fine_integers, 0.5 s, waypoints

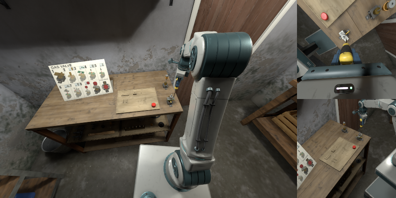R 553 -19 224, 0 0 -100, 93 -37 0, 32. Camera 0 155 691, 64 5 -77, 7 -100 0
55317,-1934,22422,26014,17602,11,3243

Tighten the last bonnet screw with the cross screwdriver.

55661,-1788,22238,12726,28686,-37,2331
